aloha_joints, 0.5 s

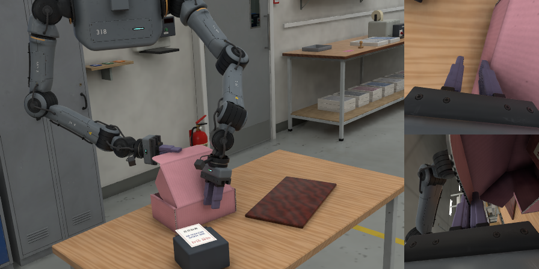R joints -3 17 -60 85 12 18 -79, 362 107 987, 66 75 -2, -2 0 -100, 6. L joints 46 23 -70 51 -53 -17 -150, 533 166 858, 8 -24 -97, -94 -34 0, 30. Torso joints 636. Base. Camera 1877 -239 1502, -92 27 -28, 29 95 -6
[0.800, 0.396, -1.227, 0.884, -0.929, -0.291, -2.621, 0.32, -0.049, 0.291, -1.042, 1.481, 0.217, 0.321, -1.382, 0.07, 0.636, 0.000, 0.000, 0.000]

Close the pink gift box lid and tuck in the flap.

[0.797, 0.396, -1.227, 0.886, -0.928, -0.291, -2.620, 0.32, 0.083, 0.030, -1.032, 0.818, 0.319, 1.079, -1.502, 0.00, 0.636, 0.000, 0.000, 0.000]
